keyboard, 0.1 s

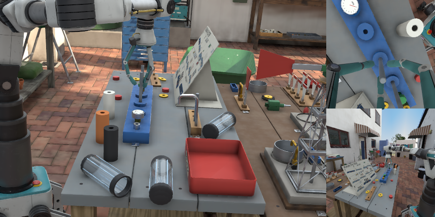R -55 445 1418, -3 100 4, -55 -5 84, 33, tips 0 -23 199, 20 12 199, -20 12 199. Base. Camera 574, 2 36 93, 100 -6 0

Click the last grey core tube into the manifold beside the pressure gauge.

> r17 x1
